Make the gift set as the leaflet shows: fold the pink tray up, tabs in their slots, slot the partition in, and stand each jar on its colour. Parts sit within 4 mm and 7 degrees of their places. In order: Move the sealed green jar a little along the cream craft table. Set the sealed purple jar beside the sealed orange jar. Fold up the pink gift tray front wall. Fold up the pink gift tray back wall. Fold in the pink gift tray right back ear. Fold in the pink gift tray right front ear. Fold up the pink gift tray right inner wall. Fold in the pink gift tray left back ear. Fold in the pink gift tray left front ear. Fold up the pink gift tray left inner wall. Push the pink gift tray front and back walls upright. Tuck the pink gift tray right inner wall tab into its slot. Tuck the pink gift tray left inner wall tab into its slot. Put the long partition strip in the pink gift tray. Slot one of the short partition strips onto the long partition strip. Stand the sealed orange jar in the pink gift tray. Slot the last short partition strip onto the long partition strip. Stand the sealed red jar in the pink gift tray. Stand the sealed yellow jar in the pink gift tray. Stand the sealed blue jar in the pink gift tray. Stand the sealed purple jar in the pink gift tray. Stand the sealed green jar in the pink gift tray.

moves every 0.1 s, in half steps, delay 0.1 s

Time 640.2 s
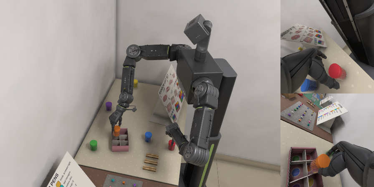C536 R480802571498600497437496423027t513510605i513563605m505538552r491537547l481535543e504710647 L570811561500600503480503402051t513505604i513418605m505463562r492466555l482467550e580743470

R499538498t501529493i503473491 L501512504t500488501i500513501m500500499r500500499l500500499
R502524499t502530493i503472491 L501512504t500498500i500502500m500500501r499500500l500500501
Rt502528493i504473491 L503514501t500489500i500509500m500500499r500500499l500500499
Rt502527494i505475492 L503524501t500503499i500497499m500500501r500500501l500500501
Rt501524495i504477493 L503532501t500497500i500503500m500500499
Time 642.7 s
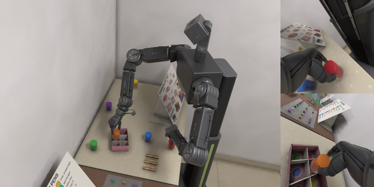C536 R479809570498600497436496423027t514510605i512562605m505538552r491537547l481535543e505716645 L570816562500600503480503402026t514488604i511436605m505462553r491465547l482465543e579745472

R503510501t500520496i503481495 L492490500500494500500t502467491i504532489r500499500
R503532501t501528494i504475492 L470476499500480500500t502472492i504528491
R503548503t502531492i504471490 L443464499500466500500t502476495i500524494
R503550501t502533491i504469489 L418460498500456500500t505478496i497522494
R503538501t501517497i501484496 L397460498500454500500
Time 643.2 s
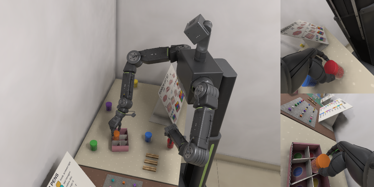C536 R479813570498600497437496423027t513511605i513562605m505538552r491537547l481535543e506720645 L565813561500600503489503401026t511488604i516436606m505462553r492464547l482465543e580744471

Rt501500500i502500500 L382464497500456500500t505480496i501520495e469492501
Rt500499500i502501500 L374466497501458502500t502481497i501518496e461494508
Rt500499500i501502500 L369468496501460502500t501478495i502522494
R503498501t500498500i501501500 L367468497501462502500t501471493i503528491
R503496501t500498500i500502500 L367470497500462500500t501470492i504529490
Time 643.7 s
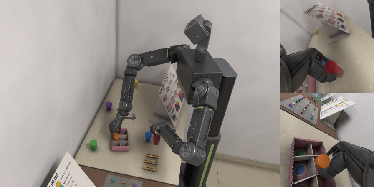C536 R479818570498600497436496423030t513508605i513565605m505538552r491537547l481535543e507724644 L541805560499600503521503402027t515488605i512436605m505462553r492464547l482465543e574742471

R503484501t500495500i500507500m500499504r500499503l501498502 L367474497501464502500t501469491i505530490
R503466501t500498500m500499505l500499502e489468499 L367476497501462502500t501470492i505529491
R504456511500508500500t499497500i499506500m500500505r500498506l500499503 L367478497499462503500
R507460529502522499500t499496500i499507500m500500505r500500503l500499502 L367480497499460503500t500472493i504527492
R512468551502536499500m500500504r500501503l501498503 L370484498499458503500t500475494i504524493
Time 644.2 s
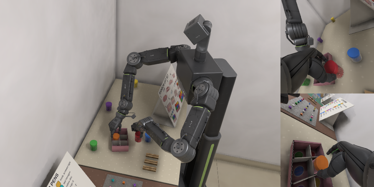C536 R479814571497600497436496423037t513505605i513572605m505537557r492535550l481534545e506720645 L512800559499600503547503412026t514488605i512436605m505462553r492464547l482465543e564744477

R516476571500542500500m500499504r500500502l501499503 L374490497499456503500t500477495i504522494
R519482588500546500500t500499500r500500502l501499502 L387502499501456502500t499479496i503520495
R522486604500546500500l500500502e526502584 L403516498499460503500t500479496i501521495
R525488616500546500500r500499501e534502590 L433522500499468503500t501476495i502524494
R526490626500546500500e540496595 L464518499t502476495i503523494
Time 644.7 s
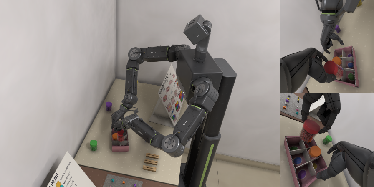C536 R482809585497600498416496445044t512501605i512578605m505537562r492535554l482532549e509720659 L486799558498600503571503430027t512488605i512436605m505462553r492464547l482465543e554747487

R528490632500544500500e548496596
R529492635500542500500r500499501e554492594 Li503524494
R529492635502540499500e561488594 Lt502475494i503525493
R529496635502538499500e571494593
R527496634502538499500e580498590
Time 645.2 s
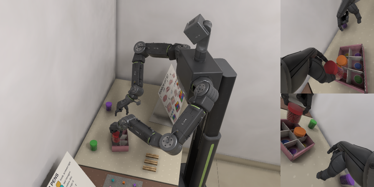C536 R487806613496600498403496474044t512501605i512578605m505537562r492534555l482532550e519718680 L481801558497600502577503436026t512488605i512436605m505462553r492464547l482465543e553748490

R527496636500536500500e585492585
R527494634500536500500e584482577
R529496635500534500500e581474567 Lt503476495i504523494
R529496633502534499500 L502498499
R529498633502534499500
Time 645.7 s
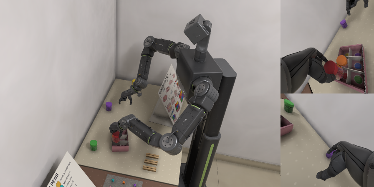C536 R492805641496600499400496500044t512501605i512578605m505537562r492533556l482532550e537716698 L481801558497600502577503436026t512488604i512436605m505462553r492464547l482465543e553748490

R527498634502534499500 Lt501475495i502525493
R527498634500534500500 Lt502472493i502528491
R527498634500534500500 Lt502471493
R528498632500536500500 Lt503472493i505527492
R529498633502536499500 Lt502474494i504525493
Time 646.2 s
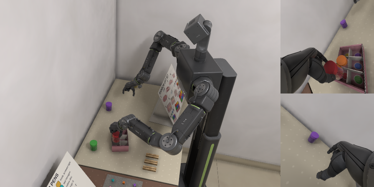C536 R498805673496600500404496528044t512501605i512578605m505537562r492533556l482532550e557709709 L481801558497600502577503436026t512488604i511436605m505462553r492464547l482465543e553748490

R529500633502538499500 Lt502476495i504524494
R527500634502538499500 Lt502475495i502525493
R526502632500540500500
R526502630500542500500 Li503524493
R527506630503544501500
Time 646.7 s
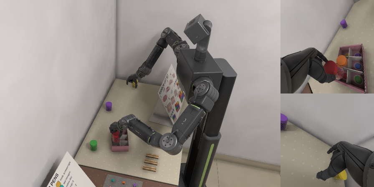C536 R502806699497600501414497550044t512501605i512578605m505537562r492533556l482532550e566705712 L481801558497600502577503436026t512488605i512436605m505462553r492464547l482465543e553748490

R527508621503546501500
R523510610502548499500
R521514596502544499500 Lt503472493i503527492
R517522583502538499500 Lt503471492i503527491
R513522561502526499500
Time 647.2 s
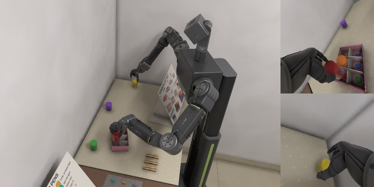C536 R507808724497600502435497576044t512501605i512578605m505537562r492533556l482532550e568704712 L481801558497600502577503436026t512488605i513437605m505462553r492464547l482465543e553748490

R509516537502516499500 Lt503471493
R507508517
Lt502473493i503526492
Lt502475495i503524494
R501498497 Lt502477495i503522494
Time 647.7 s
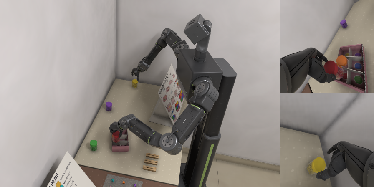C536 R509811733498600503445497583044t512501605i512578605m505537562r492533556l482532550e565706712 L481801558497600502577503436026t512488605i512437605m505462553r492464547l482465543e553748490

Lt501479496i503520495
Lt501481497i502518496
Li503518496
Lt501480496i503519495
R503496495 L503498497t502476495i504523494
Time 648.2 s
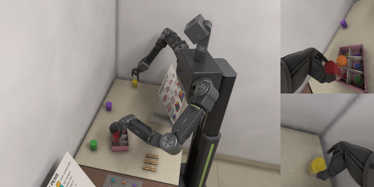C536 R509812733498600503445497583044t512501605i512578605m505537562r492533556l482532550e565706712 L481801558497600502577503436027t512489605i512436605m505462553r492464547l482465543e553748490

Lt502470492i504528491
Lt503465490i504532488
L501498497t503463488i503534486
Lt505463488i503535486
Lt506464488i502534486
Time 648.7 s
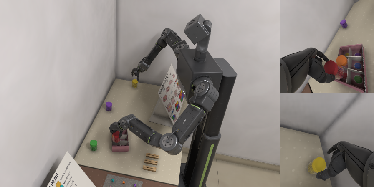C536 R509811733498600503445496583044t512501605i512578605m505537562r492533556l482532550e565706712 L481801558497600502577503436026t510488604i516437605m505462553r492464547l482465543e553748490

Lt507467490i503532488
R503500497 L501500497t504473494i504525493
R503510495 L499514496t501481496i503518496
R502522493t500502500i500498500 L496530495t500486498i503514498
R503534495t500504500i500496500 L497540497t499489499i502511499
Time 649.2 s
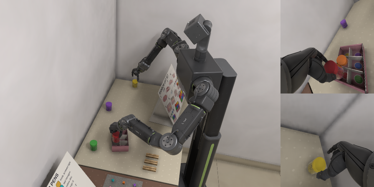C536 R509812732498600503445496583044t512501605i512578605m505537562r492533556l482532550e564707711 L481803558497600502577503436027t514489605i512436605m505462553r492464547l482465543e553749490

R503538497t501517500i501483500m500500498r500500498l501501499 L499538498t500488498i502512498
R503530497t500503500i500497500m500500501r500501500l501500500 L501526497t500481497i502518496
Rt500505500i500496500m500500501 Lt502472493i504526492m500500501
Rt500503500i500492499m500500501r500500501 Lt503463488i505534486
Rt502523496i503472494m500500498r500500498l500500499 Lt504461487i505536485
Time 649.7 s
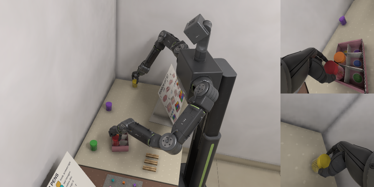C536 R509819732498600503445497583031t513509605i513569606m505536562r492534555l483533550e560710710 L480809558497600502577503436027t512489605i514437606m505462553r492464547l482465543e553750492

Rt504538487i506460483m500500497l500500498 Lt504461486i504537484m500500499
Rt504544483i506459480 L502498499t504463488i506535486
Rt505546480i507458478m500500497r500500498l501500498 Lt503469491i505529490
R502496499t504545481r500500498l501500498 Lt502477495i504522494
R502488499t503538485i506460482m500500497r500500498 Lt501482497i503517497
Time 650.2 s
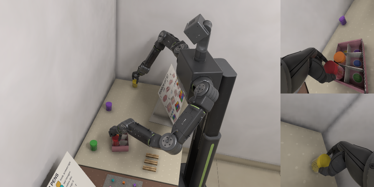C536 R509819732498600503445497583025t513513605i513564605m505537559r492534553l482533548e560710710 L480809558497600502577503436026t513488605i511437605m505462553r492464547l482465543e553750492

R502480499t501530491i505464488r500500498l500500498 Lt500486498i502512498
R502480499t501523494i504469491m500500497r500500498l500500498 Lt500490499i501510499
R501484497t501518496i503475494r500500498 Lt500489499i501511498
R501490497t500515497i502481496m500500498r500500498l500501498 Lt501482497i502517496m500500501l500500501
Rt500512498i503486498m500501498r500501498 Lt502472493i503526492r500500501
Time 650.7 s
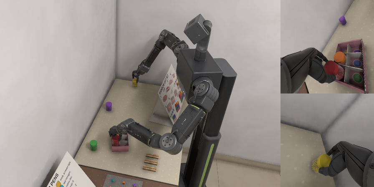C536 R509816732498600503445496583026t513512605i511564605m505537555r492534550l483533545e561709711 L481809558497600502577503436028t512489605i513436606m505463552r492464547l482465543e553750492

Lt504460487i505536485
Rt501520497i503480496l500501500 Lt504459485i505538483
Rt502530492i503471490r499501499 Lt504460486i505537484r500500499l500500499
Rt504540486i505462483 Lt503464488i504534486m500500499
R501492489500492500500i507463484 L502510499t503471492i503528491
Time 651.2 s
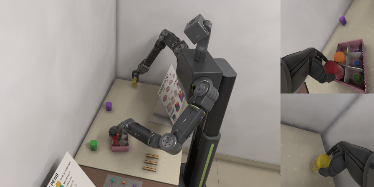C536 R509816732498600503445496583027t512511604i512563605m505538553r492535548l482534543e562708711 L480809558497600502577503436026t512488604i514437605m505462553r492464548l482465543e553750492

R498482473500478500500t503537488i506464485r500501499l500501499 L502532499t503478495i501522494
R493474452500464500500t503534490i506467488 L504546499t504482497i499518496
R488472435501456502500t502528493i504472491 L504550499t504484498i498515497
R485474419499454503500t502521496i503478495m500500499 L504538499t501492499i500508499
R481474403498452501500t501516498i503483497 Lt498499500i502500500
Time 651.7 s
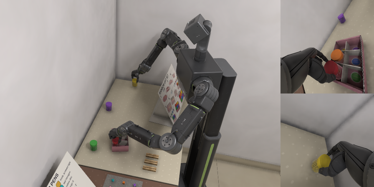C536 R508812726498600503432496573026t512511604i512563605m505538553r492536547l482535542e565706712 L480815558497600502577503436027t513489605i513436606m505463552r492464547l481465543e554752494

R478476389498452501500t500512499i500487498 Lt498500500i502499500
R477476377500452500500t500510499i500489498 Lt499501500i502499500
R474476370500454500500t501512499i501488498m500500501 Lt499501500i501499500
R473476364500456500500t502520497i503483496l500500501 L501496497t499502499i501498500
R472478362498458501500t503529493i504474492r500500501 L501486497t500506499i500492500m500501504r500500502l500501503
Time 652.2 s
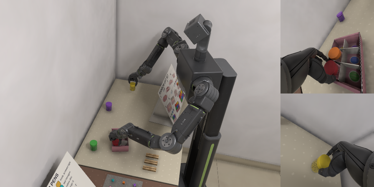C536 R503808703497600502411496546028t512510605i512563606m506538552r492536547l482535542e566705712 L481818558497600502577503436030t511491605i515434606m505463552r492464547l481465543e554753495

R475480363498458501500t503535490i504468488 L501466497t501504500i498493500m500500505r500501503e493486485
R475480363498460501500t503537489i504467487 L520452504t502504501i498493500m500500505r500502506l501501505
R475480363498460501500t503535489r500500499 L549444516t501504501i498494500m500500505l501500503
R474482362498462501500t506535489l500500499e439524479 L582448527502502499500i499496499m500500505r500500503l500500502
R475482363500462500500t507531492i501469489 L601460536m500500504r500500502l500500501
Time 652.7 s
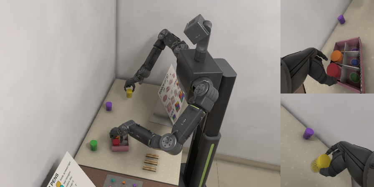C536 R497804674497600501402497517026t510512604i516563606m505538553r492536548l481535543e559709710 L483811559497600502577503436041t512497605i513424606m505463558r492466552l482466547e555752492

R475482363500462500500t507526494i501474492m500500499 L612474539m500500502r500500502l500500501
R475484363500462500500t505521496i499479494 L615484540499502498500l500500501
R474484362498462501500t504518497i497482495 L617488541
R472484362498462501500t502515498i500485497e417524448 L617494541r500500501l500500501
R473486364500462500500t500512498i502488498e413518441 L617500541500502500500l501501501
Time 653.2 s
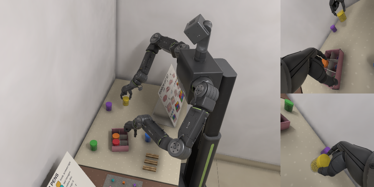C536 R491801645497600500401497489027t515511605i512563605m506538552r492536547l481535542e544714703 L505805567497600502576503435044t512499605i513422605m505463562r492466555l481466549e565756488

R473486364501460502500t499513498e412514433 L615506542l501501501
R475488363501458502500t499520497i503482496m500500501e415512428 L606518538
R475488363498456501500t500529493i504473492r500500501l501500501e419508422 L592532532502502499500
R475492365498456501500t502537489i505466487e422504417 L568536523
R474492370498454501500 L540526513
